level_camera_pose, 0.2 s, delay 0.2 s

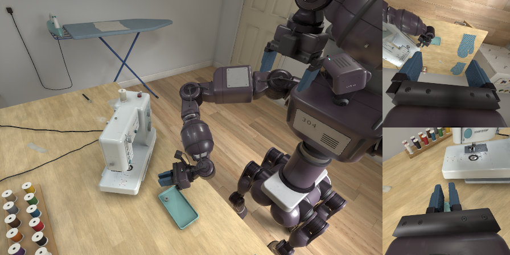R -51 684 474, -94 33 -10, -11 1 99, 14. L 243 208 459, 0 100 0, 61 0 -79, 94. Camera 786, 6 65 76, 100 -9 0
R487671369406533490489501599014 L561552365500600500561500421094

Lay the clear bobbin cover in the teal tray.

R487673369408540506509505599060
